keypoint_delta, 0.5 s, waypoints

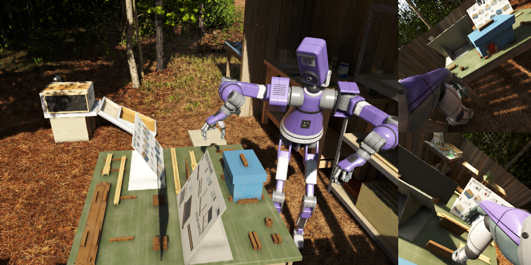R 82 714 1411, 0 100 0, -100 0 -5, 70, tips 15 4 124, 24 89 126, 6 89 125, -10 40 66. L 655 811 1176, 0 100 0, 97 0 25, 32, tips 15 -23 124, 24 -70 126, 6 -70 126, -10 -40 66. Base. Camera 988, 0 44 90, 100 -1 0

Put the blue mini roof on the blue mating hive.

R493497503504500499495499499t500500500i500500500m500500500r500500499 L499500500505500502497500499t500500500i500499500m500500500r500500500 B500500500
